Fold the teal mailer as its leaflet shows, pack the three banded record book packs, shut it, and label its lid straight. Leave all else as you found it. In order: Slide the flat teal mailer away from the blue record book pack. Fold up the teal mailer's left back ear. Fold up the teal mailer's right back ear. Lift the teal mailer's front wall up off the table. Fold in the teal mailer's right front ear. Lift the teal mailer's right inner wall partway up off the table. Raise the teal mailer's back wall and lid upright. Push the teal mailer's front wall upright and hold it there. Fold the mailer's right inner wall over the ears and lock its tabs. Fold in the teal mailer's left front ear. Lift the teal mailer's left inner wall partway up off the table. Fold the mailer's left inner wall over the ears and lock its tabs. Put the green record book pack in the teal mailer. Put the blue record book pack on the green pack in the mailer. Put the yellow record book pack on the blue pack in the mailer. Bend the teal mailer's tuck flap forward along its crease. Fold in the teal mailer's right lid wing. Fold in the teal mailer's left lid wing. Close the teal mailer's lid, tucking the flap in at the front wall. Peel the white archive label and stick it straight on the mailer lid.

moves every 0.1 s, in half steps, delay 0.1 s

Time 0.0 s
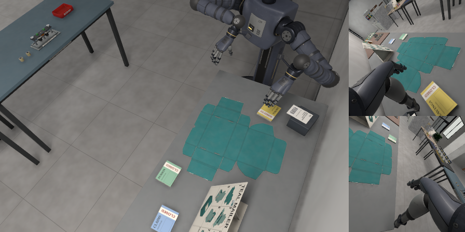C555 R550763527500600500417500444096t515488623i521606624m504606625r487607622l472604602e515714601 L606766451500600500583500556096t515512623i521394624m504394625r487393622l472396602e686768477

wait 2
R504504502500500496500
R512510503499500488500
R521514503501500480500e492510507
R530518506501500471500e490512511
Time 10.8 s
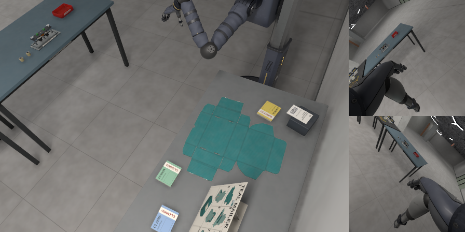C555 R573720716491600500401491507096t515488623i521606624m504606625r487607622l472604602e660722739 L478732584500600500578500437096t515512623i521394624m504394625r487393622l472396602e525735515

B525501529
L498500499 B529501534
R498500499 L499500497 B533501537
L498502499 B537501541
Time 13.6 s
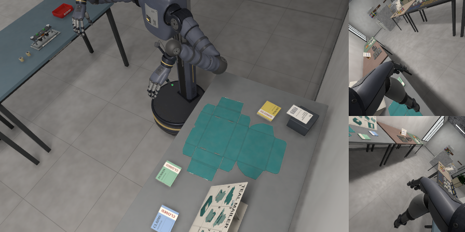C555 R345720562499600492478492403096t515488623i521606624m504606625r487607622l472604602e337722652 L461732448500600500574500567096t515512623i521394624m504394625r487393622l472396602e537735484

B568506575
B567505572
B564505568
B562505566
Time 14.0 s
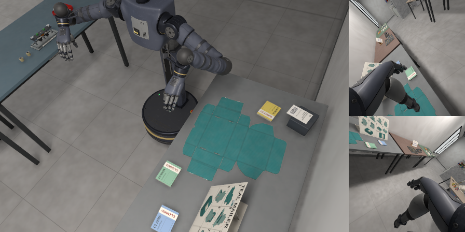C555 R337720511501600492502492400096t515488623i521606624m504606625r487607622l472604602e308722597 L478732428500600500556500583096t515512623i521394624m504394625r487393622l472396602e542735482

L502500501 B559504563
B556504558
B553503556
B550503552
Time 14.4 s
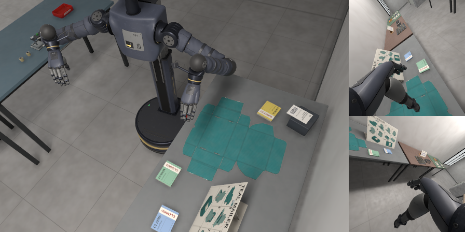C555 R341720467502600492523492403096t515488623i521606624m504606625r487607622l472604602e294722544 L496732415500600500538500593096t515512623i521394624m504394625r487393622l472396602e548735481

B547502548
L499500502 B543502545
B540502540
R500498504 B536501536
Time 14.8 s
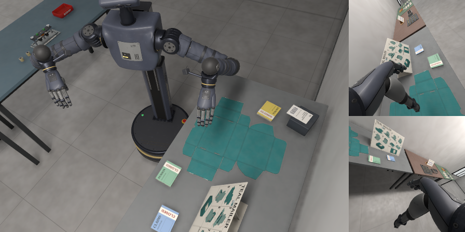C555 R351720432504600492538492408096t515488623i521606624m504606625r487607622l472604602e292722501 L512732407500600500522500598096t515512623i521394624m504394625r487393622l472396602e552735481

B532501531
L499498502 B527501527
B523500523
B519500517
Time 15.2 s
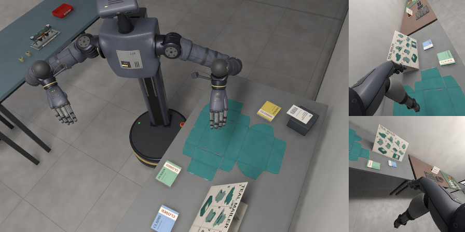C555 R360720410504600493549492413096t515488623i521606624m504606625r487607622l472604602e294722472 L523732403500600500510500599096t515512623i521394624m504394625r487393622l472396602e555735482

R498500504 L499498502 B515500515
B511500512
B507500508
R498498504 L499500502
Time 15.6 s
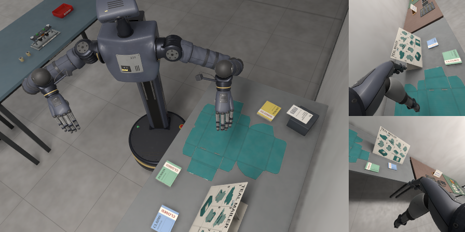C555 R365721401505600493553492415096t515488623i521606624m504606625r487607622l472604602e295722459 L528732401500600500506500600096t515512623i521394624m504394625r487393622l472396602e556735481

B500500507
B499500515
B500500525
R505500498 L504500502 B500500534
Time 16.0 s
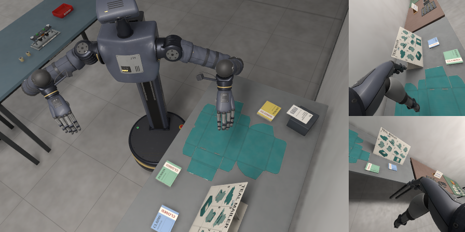C555 R366720399505600493554491416096t515488623i521606624m504606625r487607622l472604602e296722457 L530732403500600500504500600096t515512623i521394624m504394625r487393622l472396602e556735483

B500500541
B500500548
B500500554
L501500503 B500500560
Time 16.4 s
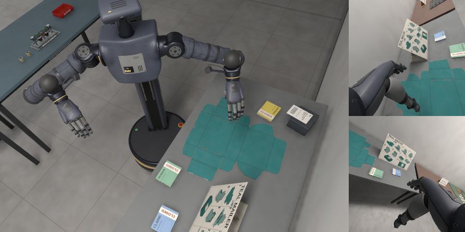C555 R381720393506600494564492423096t515488623i521606624m504606625r487607622l472604602e304722441 L542732416500600500492500600096t515512623i521394624m504394625r487393622l472396602e559735498

B500500566
B499500571
B499500575
B500500578
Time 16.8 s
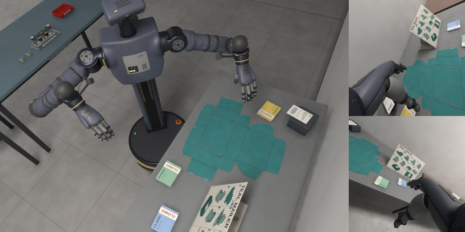C555 R405720387507600495577492437096t515488623i521606624m504606625r487607622l472604602e320722419 L559732441500600500473500596096t515512623i521394624m504394625r487393622l472396602e559735525

B500500581
R502500501 B499500582
B499500583
B500500582
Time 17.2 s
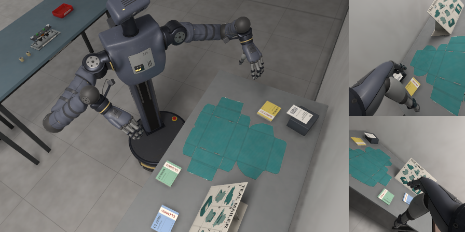C555 R436720386508600497590492458096t515488623i521606624m504606625r487607622l472604602e346722397 L572732475500600500451500587096t515512623i521394624m504394625r487393622l472396602e552735557

B500500580
B499500578
B499500575
B500500570
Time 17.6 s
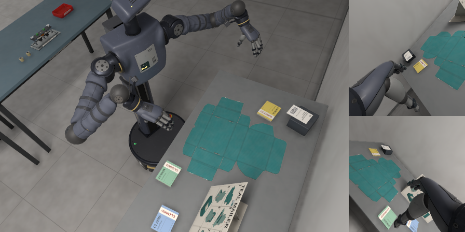C555 R466720393508600499598492481096t515488623i521606624m504606625r487607622l472604602e376722382 L577732512500600500431500572096t515512623i521394624m504394625r487393622l472396602e537735587

B500500564
R499500497 B500500559
B499500552
B499500545
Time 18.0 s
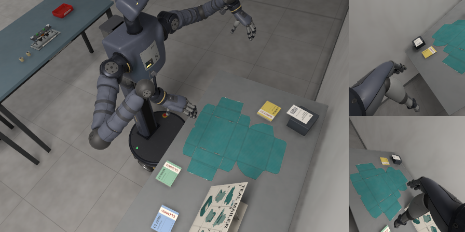C555 R489720404508600500600492501096t515488623i521606624m504606625r487607622l472604602e403722375 L574732543500600500418500557096t515512623i521394624m504394625r487393622l472396602e520735608

L498498499 B500500537
B500500529
R499500497 L502500496 B500500520
B500500512
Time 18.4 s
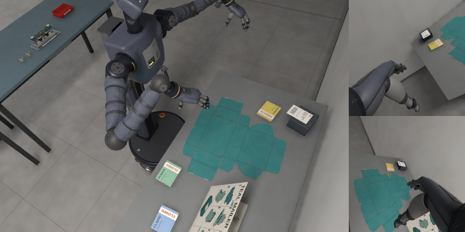C555 R501720412508600501599492512096t515488623i521606624m504606625r487607622l472604602e419722373 L569732560500600500412500547096t515512623i521394624m504394625r487393622l472396602e508735618

R496500498 L499498497
hold
hold
hold
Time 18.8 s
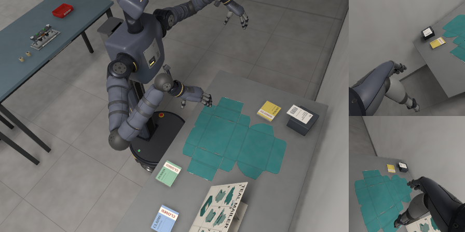C555 R503720413508600501599491514096t515488623i521606624m504606625r487607622l472604602e421722373 L568732563500600500411500545096t515512623i521394624m504394625r487393622l472396602e506735620

hold
B498500497
B490500487
B481500475
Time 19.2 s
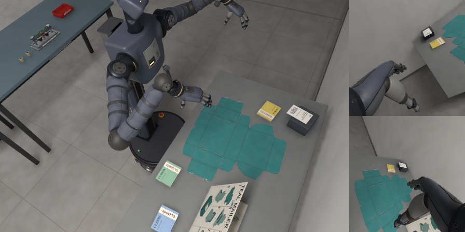C555 R502720413508600501599492514096t515488623i521606624m504606625r487607622l472604602e421722373 L568732562500600500411500546096t515512623i521394624m504394625r487393622l472396602e506735620

L494496499 B479500472
L491494500 B487500484
L499500502
hold
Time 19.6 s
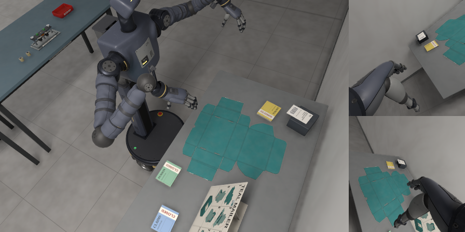C555 R487719412509600501599491507096t515488623i521606624m504606625r487607622l472604602e405722377 L562731556501600500414501551096t515512623i521394624m504394625r487393622l472396602e507734618

hold
hold
hold
hold
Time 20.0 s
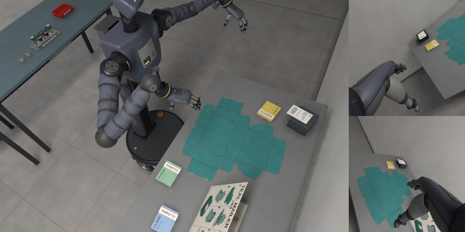C555 R490720412508600501599492508096t515488623i521606624m504606625r487607622l472604602e406722377 L565732556500600500414500551096t515512623i521394624m504394625r487393622l472396602e507735618

hold
hold
hold
hold
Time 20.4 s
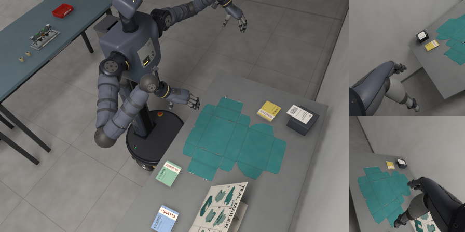C555 R490720412508600501599492508096t515488623i521606624m504606625r487607622l472604602e405722377 L565732556500600500414500551096t515512623i521394624m504394625r487393622l472396602e507735618

Li499500500m500504500
Li498500500m500524497r500516501l500505502
Li496500500m501550480r500543492l502529507
Li495500500m502553456r502561465l506557491
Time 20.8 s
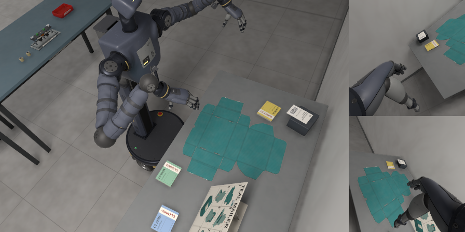C555 R489720412509600501599491508096t515488623i521606624m504606625r487607622l472604602e405722377 L564732556500600500414500551094t515512623i520394624m504412624r487405623l472400604e507735618

Lm502532458r503546448l507557463
Lm501511476l504530455
Lr501503482l500506469
Lm500501495l500500491
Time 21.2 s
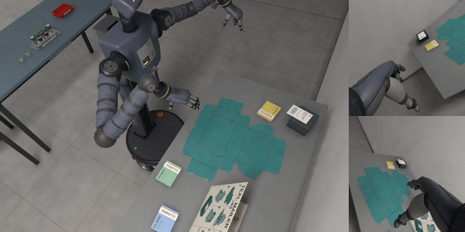C555 R489720412509600501599491508096t515488623i521606624m504606625r487607622l472604602e405722377 L564732556500600500414500551071t515512623i515396624m506456579r490461571l478462567e507735618

Lr500499496l501500496
Ri499500500m500496500
Ri498500500m500476497r500484501l500495502 Lr500500498
Ri496500500m501450480r500456492l502471507 Lr500500499
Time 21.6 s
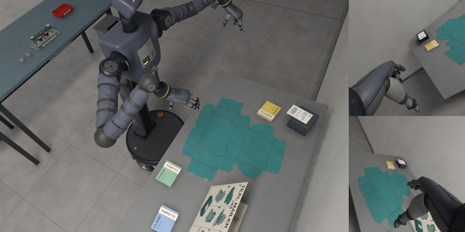C555 R489720412508600501599491508096t515488623i521606624m504603625r487606622l472604602e405722377 L565732556500600500414500551071t515512623i515396624m506456575r490460567l479461560e507735618

Ri495500500m502446456r502439465l506443491
Rm502468458r503455448l507443463
Rm501489476l504470455
Rm500498493l500494469
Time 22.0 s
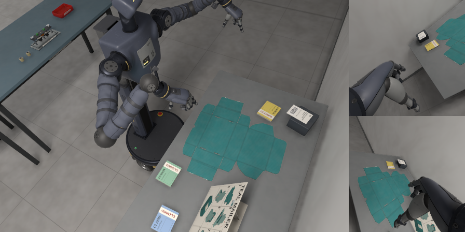C555 R489720412509600501599491508072t515488623i515604624m506545581r490540578l479539581e405722377 L565732556500600500414500551071t515512623i515396624m506456575r490460566l479461560e507735618

Rm500499495l500500491
R501502498r500500496l501500496 L499502497
R511532486501504503500 L500522473500502500500
R525570468500508504500 L501546443502506501500
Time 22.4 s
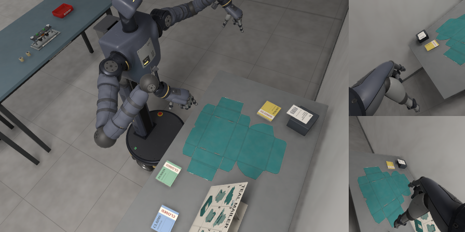C555 R490721411509600501599491507071t515488623i515604624m506544575r490540568l479539561e405722377 L565733555500600500414500551071t515512623i515396624m506456575r490460566l479461560e507735618

R531590455500512504500 L502560423501506503500
R532594453502512505500 L501564420501506503500
R533592456501512507500 L501564420502508501500e528506474
R532592458499512506500 L500562422502508501500e535534455
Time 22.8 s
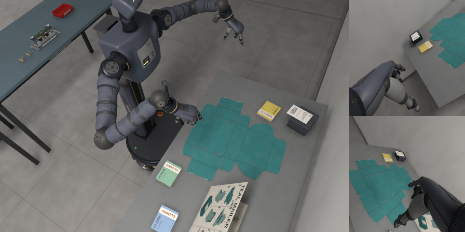C555 R496740402504600502600496499071t515488623i515604624m506544575r490540567l479539560e402728379 L565746540498600502417497555071t515512623i515396624m506456575r490460566l479461560e510731617

R534592457500512504500 L503564421499506502500
R534592457500512504500 L503564421501506503500
R533592456499512506500 L501562420501508503500
R531594455499512506500 L498562421502508501500
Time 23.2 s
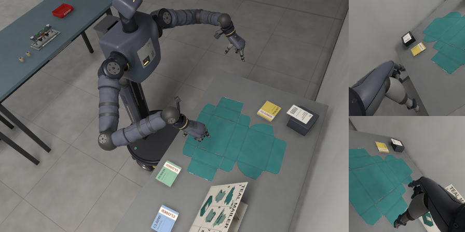C555 R503760393499600502600501490071t515488623i515604624m506544575r490540567l479539560e404736381 L565760523496600503420495560071t515512623i515396624m506456575r490460566l479461560e517741605

R530592457500512504500 L499564424502506501500
R532592458500512504500 L501564425500506500500
R533592456499512506500 L502562423499506502500
R533592456499512506500 L500562422501508503500
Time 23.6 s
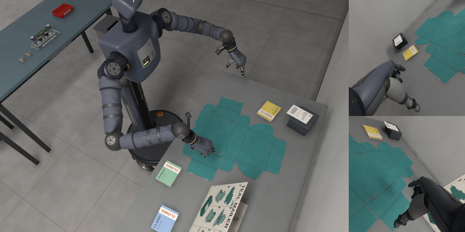C555 R510781383494600502598506481071t515488623i515604624m506544575r490540567l479539560e409743384 L565774506495600504423494564071t515512623i515396624m506456575r490460566l479461560e521751591

R533590456500512504500 L500564422502508501500
R532590458500512504500 L500564422502506501500
R520560472498508504500 L500562422502506501500
R509522491 L500562422502506501500
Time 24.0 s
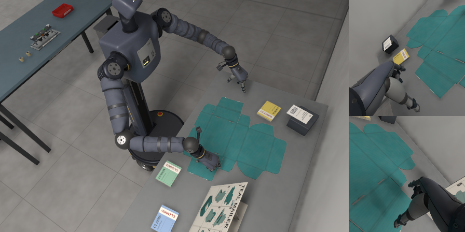C555 R516801374490599504596511473071t515488623i515604624m506544575r490540567l479539560e418749389 L566787489494600507427491568071t515512623i515396624m506456575r490460566l479461560e522759576

L499562424499506502500
R500496500 L500560427499508502500
L500540451
L501516480
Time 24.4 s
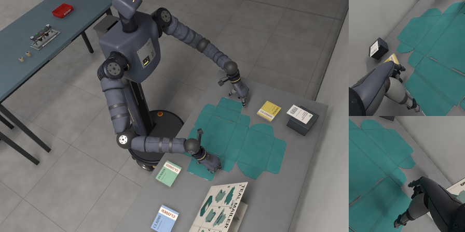C555 R517801374490599503596511473071t515488623i515604624m506544575r490540567l479539560e419750389 L566800473492599508431489572071t515512623i515396624m506456575r490460566l479461560e522763561

hold
hold
hold
hold
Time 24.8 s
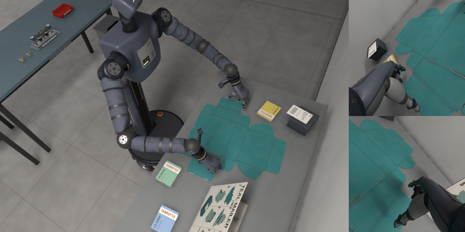C555 R517801374490599502596510473071t515488623i515604624m506544575r490540567l479539560e419750389 L566801472493599507431490571071t515512623i515396624m506456575r490460566l479461560e521764559

R500522500 L500522500
R500544500 L500544500
R500544500 L498544499
R500530500e503504504 L500528500
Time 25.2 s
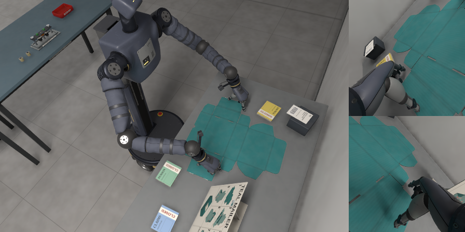C555 R517807373490599503596511473071t515488623i515604624m506544575r490540567l479539560e420752391 L566807472492599507431489571071t515512623i515396624m506456575r490460566l479461560e520765559

R500516500 L500516500
hold
Li500498499
R500502500i500503499 Li500498499
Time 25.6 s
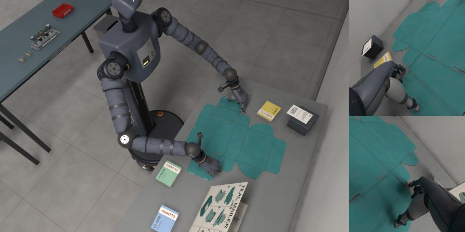C555 R517810373490599502596510473071t515488623i515604624m506544575r490540567l479539560e420752391 L566810472493599507431490571071t515512623i515396624m506456575r490460566l479461560e519766558

R498502504 L498502504502502501500i500497499
R487502518502490501500i500503499 L494502522502512501500
R474502534502480501500 L490502539500522500500
R468502542500474500500 L490500548500526500500i501500500
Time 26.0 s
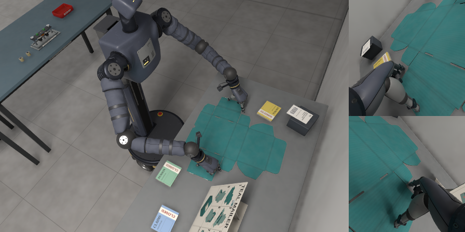C555 R515810376490599503597510477073t515488623i515608623m506544575r490540567l479539560e419752391 L565810475493599508435490575073t515512623i515392623m506456575r490460566l479461560e519766560

R467502544500474500500 L489500550502526501500
R467502544502474501500i501498501 L489502550502528501500i501502501
R470502543502472501500i502497501 L492502549499528502500
R468502542502472501500 L493502550499528502500
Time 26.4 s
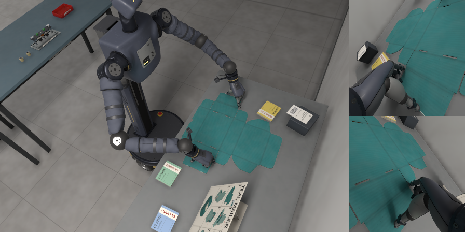C555 R508810385490600500599510496073t515488623i514608623m506544575r490540567l479539560e411752389 L563810485496599509452490587073t515512623i516393623m506456575r490460566l479461560e519764572

R468500542501470503500i502497502 L495502551502528501500i500502501
R469502545499468502500 L495500551502528501500i500503501
R471502541500470500500i502497501 L497500547500526500500
R482502527502482501500 L499502529500516500500i500504501
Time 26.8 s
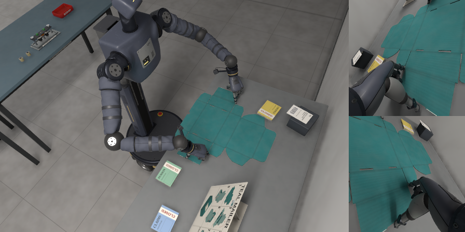C555 R502810394491600497598510519071t515488623i515605624m506544575r490540567l479539560e405751388 L561810496498599510471490595073t515512623i515393623m506456575r490460566l479461560e519759583

L500502509
Li500503501
Ri501503499 L500500500502500501500
Ri501504499
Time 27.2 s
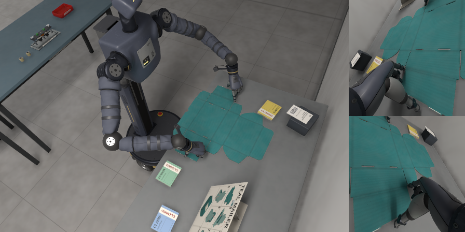C555 R500810396491600498597509524070t515488623i516602625m506544575r490540567l479539560e403751388 L561810498498600510476490596072t515512623i515394623m506456575r490460566l479461560e518758586

Ri501505498 L500502500
Ri501505498
Ri501505498
hold
Ri501506498
hold
Ri501506498
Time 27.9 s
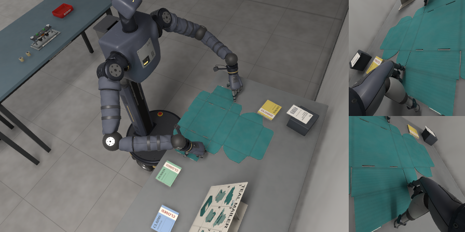C555 R500810396491600498597509524071t515488623i515604624m506544575r490540567l479539560e403751388 L561810498498599510476490596072t515512623i515395624m506456575r490460566l479461560e519758586

hold
Li501503500
Li501504501
Ri500503499
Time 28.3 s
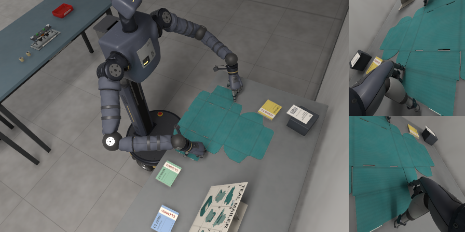C555 R500810396491600498597510524072t515488623i516606623m506544575r490540567l479539560e403751388 L561810498498599510476490596072t515512623i515395623m506456575r490460566l479461560e519758586

Li500506502
Li501507502
R503502499 Li501508502
Li501509502
Li500509502
R503502499499500502500i500502499 L501504503i500509502
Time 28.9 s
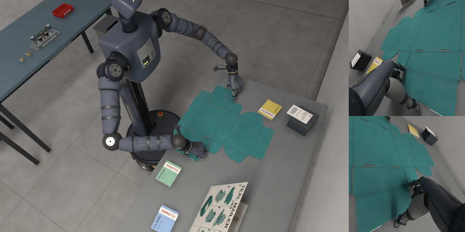C555 R500810396491600498597510524072t515488623i515607623m506544575r490540567l479539560e403751388 L561810498498600510476490596070t515512623i516399624m506456575r490460566l479461560e519758586

Ri501501500 Li500509502
hold
Li501507502
hold
Ri501500500
hold
Ri500499500 Li500505501
R504490497 L503494504
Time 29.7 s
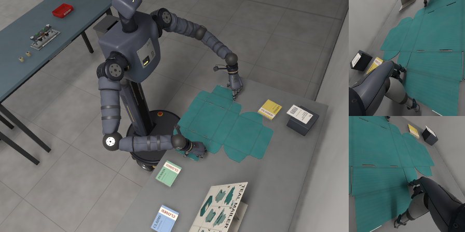C555 R500810396490600498597510524072t515488623i516607623m506544575r490540567l479539560e403751388 L561809498498600509476491597067t515512623i516403626m506456575r490460566l479461560e519758586

R505468494 L508472502i500504501
R513450506500494500500 L511452492499508502500
R521446539501482498500 L508448479495520502500i500491498
R529450568502472496500 L505456471490530502500i500488497
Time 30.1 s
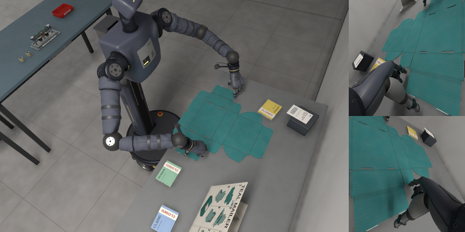C555 R501804396490599497596510526072t515488623i515606623m506544575r490540567l479539560e404749387 L563804498498600510478490597065t515512623i516407627m506456575r490460566l479461560e520756585

R532456580502468496500 L505462467490534502500i500490497
R533466587504468497500 L505472467490536502500t500492501i500509500
R532478589504466495500e550506511 L502482468488536503500t500489501
R531494586504466495500 L502496468488536503500t500486500i500512498
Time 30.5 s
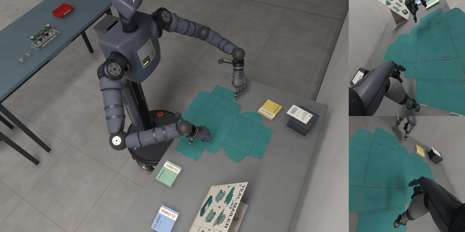C555 R507795413493600497588507547072t515488623i515606623m506544575r490540567l479539560e413750388 L564796491498600503502497600067t515510624i515400625m506456575r490460566l479461560e525754579

R531512586504466495500 L502514468488536501500t500488495i500510488
R531528586504466495500 L501532467490536502500t500488489i501512483
R530540584502468496500 L503548466490534502500t501488484i501510486
R529548581502468496500 L503556466488534501500t500494490i500503493
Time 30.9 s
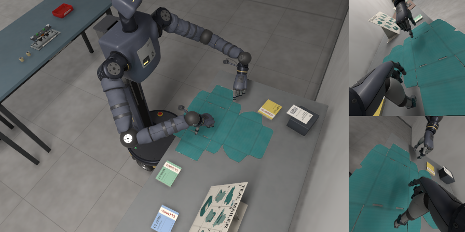C555 R514797432497600499573503568072t515488623i515606623m506544575r490540567l479539560e424753393 L564798484496600495529506596039t515492619i516419614m506456575r490460566l479461560e527755569

R528550580503468495500 L503558466488536501500t500495493i500502498
R521546562504476497500 L502546474491528500500t499495498i500504499m500500499r500500499l500500499
R510540529 L499522488496514500500t500498498i500501500r499500500
R502532505501498498500 L500504500t500496498i500504499m500500499r500500499
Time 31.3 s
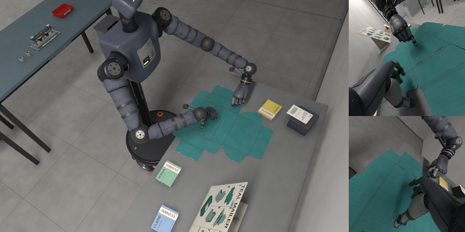C555 R520807448499600500556500583072t515488623i515606623m506544575r490540567l479539560e434759402 L565810476493599489551514585028t516483607i516424607m506456574r490460566l479461560e527756554

R498530499 Lt501501499i500498500m500500501r500500501
R498522499 Lm500500501
R496522498
Rt500502501
